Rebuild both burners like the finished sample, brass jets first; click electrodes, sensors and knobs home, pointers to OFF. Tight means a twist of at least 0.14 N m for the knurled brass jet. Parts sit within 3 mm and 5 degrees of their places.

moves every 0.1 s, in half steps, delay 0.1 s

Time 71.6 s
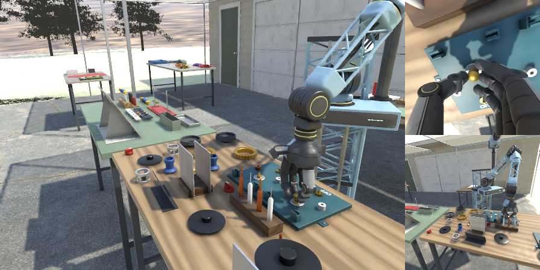C519 R571612432499600499507501600019t500480675i530513676m500522678r470513676e652466464

R497502501500592500500
R497502501500586500500t500506498m500492498
R499502502500572500500t500501500m500498500e532532478
R499502502500548500500t500499500i500501500m500501500r500501500
R499502502500500500500
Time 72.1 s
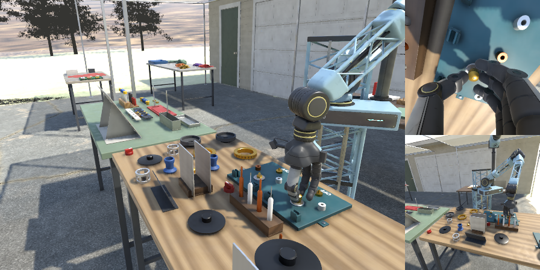C519 R570612432500600500571500570020t500480675i530513676m500523679r470513676e659473459

R499502502500456500500t500499499i500502500r500502500
R499500502500428500500t500499500i500502500m500501500r500502500
R502500501502412501500t500496500i500504500m500504500r500504500
R499500502502408501500t500493500i500509501m500505499r500509501
R500500500500408500500t500492500i500509501m500503499r500509501
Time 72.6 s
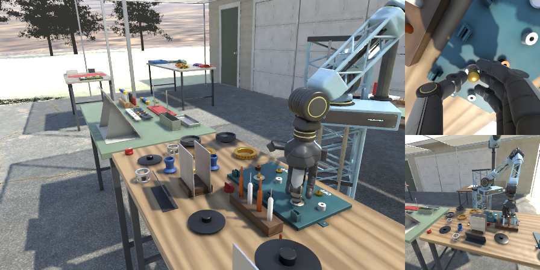C519 R570612432499600500538500593025t500477675i530516676m500525679r470516676e655469462

R499500502501408498500t500496501i500507502m500500499r500507502e461472524
R499500502501406498500t500499500i500504501r500504501
R500500500500404500500m500499500
R500500500500404500500i500502500r500502500
R500500500500404500500
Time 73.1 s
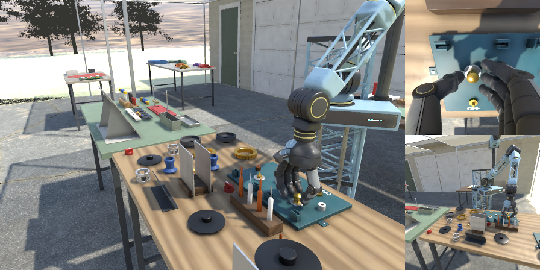C519 R570613432499600500452500588033t500471676i530525678m500527678r470525678e643461469

R500500500500402500500
R500498500501400498500
R500500500501400498500
R500500500500400500500e459486523
R500500500500400500500
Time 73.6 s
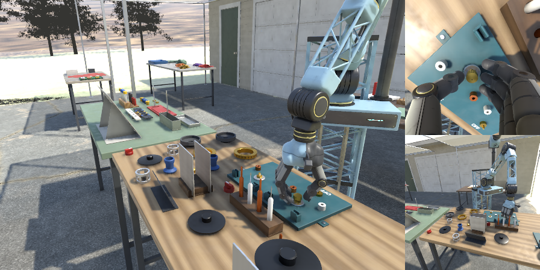C519 R570612432499600500401499513032t500471676i530527678m500527678r470527678e631455477

R502500501501398498500
R500500500501396498500
R499500502500396500500
R500500500500396500500
R500500500501396498500
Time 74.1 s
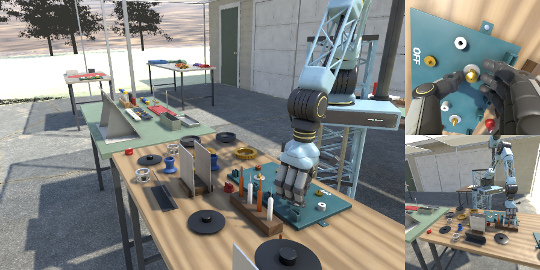C519 R570613432499600499433499426032t500471676i530527678m500527678r470527678e620452484

R500500500501396498500
R502500501500394500500
R502500501500394500500
R500502500500396500500
R500502500500396500500
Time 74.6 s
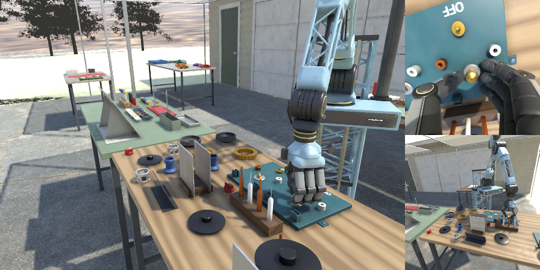C519 R571613432499600500536500407032t500471676i530527678m500527678r470527678e605451493

R500500500500396500500e461504524
R499500502501396498500
R499500502501396498500
R499500502500396500500
R502500501500394500500
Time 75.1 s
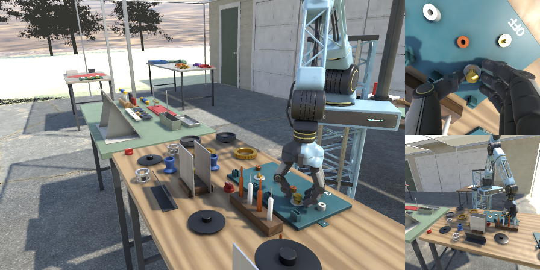C519 R570613432500600500595500470032t500471676i530527678m500527678r470527678e596452498

R502500501500394500500
R500502500500398500500
R500502500500400500500
R500500500500408500500t500502500i500498500m500497500r500498500e464512523
R499500502500426500500t500504500i500496500m500496500r500496500
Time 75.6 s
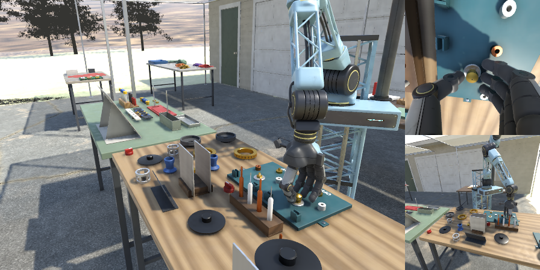C519 R571613433499600500578501563032t500471676i530527678m500527678r470527678e584455506

R502500501500450500500t500504500m500496500
R500500500499478497500t500504500i500496500m500496500r500496500
R500500500t500504500i500496500m500496500r500496500
R500500500500500500500t500501500i500500501m500499500r500499500
Rt500504499i500499500m500498500r500499500
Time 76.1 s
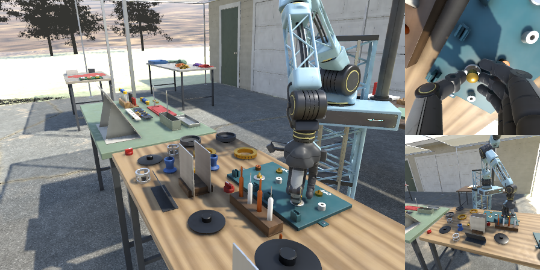C519 R570613433500600499548501588022t500476676i530522678m500522678r470522678e579457509

Rt500508497i500497499m500496499r500497499
R500500500500512500500t500510496i500496498m500495498r500496498
R502500501500534500500
R502500501500558500500t500510497i500497499m500494498r500497499
R501498503500582500500
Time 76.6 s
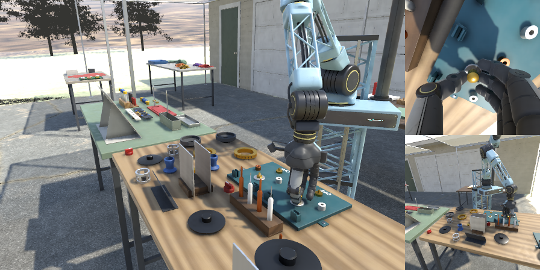C519 R571613432500600500557501582019t500478675i530518676m500521678r470518676e581457508

R501498503500598500500
R501500503500604500500t500509497
R501498503500606500500
R503498503500606500500
R503500503500606500500i500499500m500493498r500499500
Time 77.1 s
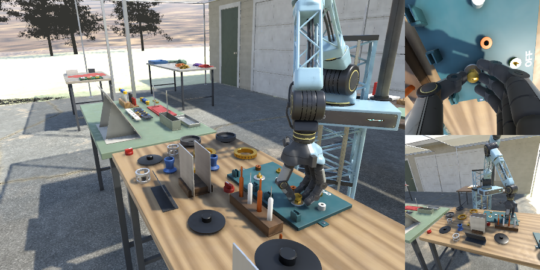C519 R570613432500600499600500498019t500479675i530516676m500521678r470516676e593453500

R504500501500608500500
R504500501500608500500
R504500501500606500500
R504500500500606500500e553498467
R504500500502608501500
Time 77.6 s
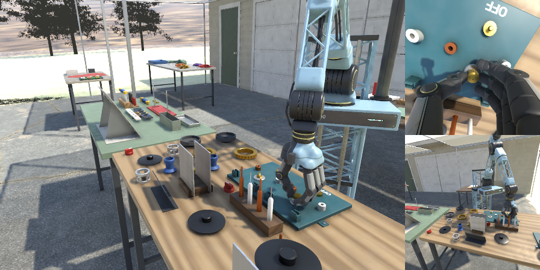C519 R570613433500600499561499421019t500479675i530516676m500521678r470515676e602452494

R504500500502608501500t500509497
R503500499500606500500
R503500497500606500500
R503500497500608500500
R503500497499608502500
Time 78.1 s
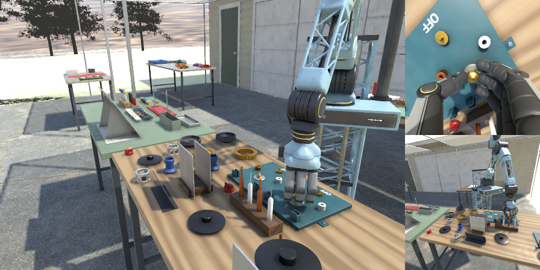C519 R570613433500600500467500406018t500479675i530515676m500521678r470515676e615452486

R501500496499606502500
R501500496500606500500
R499500497500606500500
R499500497500604500500m500492498
R499500497499602502500
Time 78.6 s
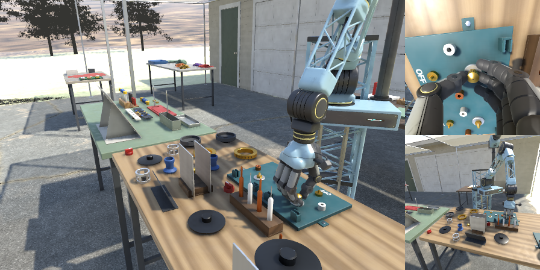C519 R571614433500600500403500477018t500479675i530515676m500521678r470515676e626454479

R499500497499602502500i500499500
R498500499499602502500e551522468
R498500499500602500500
R496500499500602500500r500499500
R496500500500602500500t500509497
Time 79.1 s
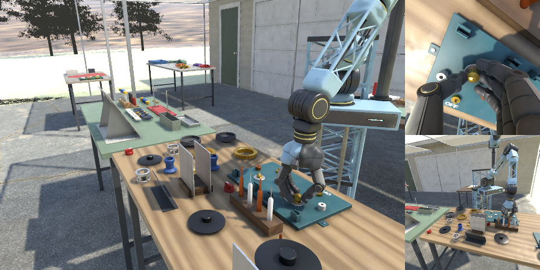C519 R571614433500600500424500565018t500479675i530515676m500521678r470515676e639459471

R497500501499600502500
R497500501499596502500
R497500503500594500500
R497500503500594500500e542534473
R499500504500594500500
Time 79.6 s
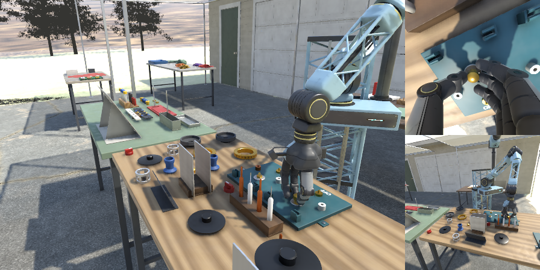C519 R571614432500600500506500600018t500479675i530515676m500521678r470514676e650466464

R499500504500594500500t500508497m500493498
R499500504500582500500t500504499m500497499
R500500504499566502500t500500499m500501500
R500500504500526500500t500499500i500501500r500501500
R500500504500478500500m500501500
